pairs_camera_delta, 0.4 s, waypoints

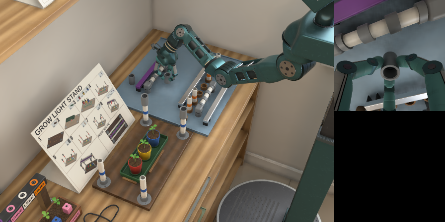R 1 -160 1930, 0 70 71, 98 -16 15, 23, tips 0 -19 152, 18 11 152, -18 10 152. Base. Camera 1327, 0 -70 -71

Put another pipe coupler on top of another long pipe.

position x=-17 y=-31 z=-62 rotation rx=-0.1 ry=-1.3 rz=-1.4 grip=-15 thumb thumb_x=+0 thumb_y=+10 thumb_z=-4 index index_x=-12 index_y=-7 index_z=-6 middle middle_x=+13 middle_y=-8 middle_z=-6 | base forward=+0 left=+0 turn_left=+0.0
